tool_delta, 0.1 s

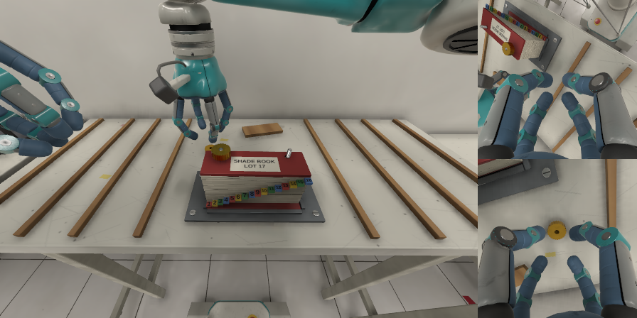R -63 173 270, 0 100 0, -50 0 87, 39, tips 0 -26 123, 26 0 123, 0 26 123, -26 0 123. L -180 86 130, 57 82 1, -27 19 -94, 19, tips 0 17 123, 16 0 123, 0 -16 123, -16 0 123. Base. Head 0 43. Camera 233, 0 68 73, 100 0 0

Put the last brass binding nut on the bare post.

R501501513500500500500t500500500i500500500m500500500r500500500 L500500500500500500501t500500500i500500500m500500500r499500500 B500500500 E500500
